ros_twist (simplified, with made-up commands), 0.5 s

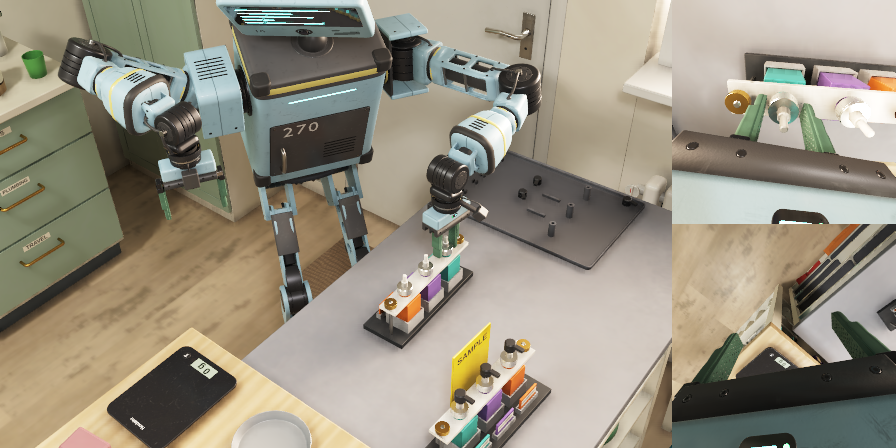R 402 -362 324, 0 0 -100, 0 100 0, 110. L 506 176 123, 1 0 -100, 42 -91 1, 42. Base. Camera 1808 -424 1362, -75 20 -63, 30 95 -6

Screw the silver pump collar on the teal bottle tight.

right_twist: {linear: {x: 0.000, y: 0.000, z: 0.000}, angular: {x: 0.00, y: 0.00, z: 0.00}}
right_gripper: {position: 0.110}
left_twist: {linear: {x: 0.000, y: 0.000, z: 0.000}, angular: {x: -0.02, y: 0.00, z: 1.11}}
left_gripper: {position: 0.002}
cmd_vel: {linear: {x: 0.000, y: 0.000}, angular: {z: 0.000}}
